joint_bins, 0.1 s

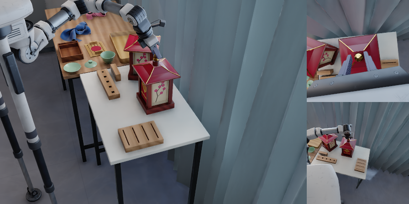R joints -12 104 81 102 97 88 -74, 695 -354 289, 39 -15 -91, -31 -95 3, 36. Torso joints 630. Camera -260 -1274 1090, 55 54 -63, 71 -71 1

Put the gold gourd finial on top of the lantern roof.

128 130 126 127 126 129 129 83 128
